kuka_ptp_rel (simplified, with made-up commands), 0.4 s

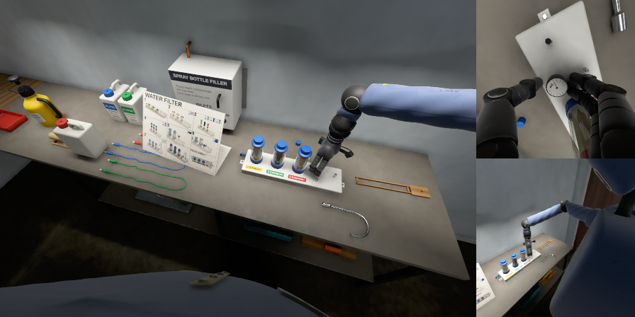R joints 87 35 -110 99 -69 -6 0, 746 -187 68, 0 0 -100, -89 46 0, 46, tips 0 -35 176, 15 34 178, -15 33 178. Torso joints 800. Base. Camera 130 15 828, 58 17 -80, 28 -96 0

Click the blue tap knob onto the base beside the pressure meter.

PTP_REL {A1 4.53, A2 3.09, A3 2.32, A4 7.02, A5 -2.29, A6 -1.42, A7 6.18}
GRIP(32.8)
SET_thumb({thumb_x 0.0, thumb_y 9.7, thumb_z -1.7})
SET_index({index_x 0.0, index_y -6.4, index_z -1.0})
SET_middle({middle_x 0.0, middle_y -7.7, middle_z -2.1})
SET_torso({t1 2.2})
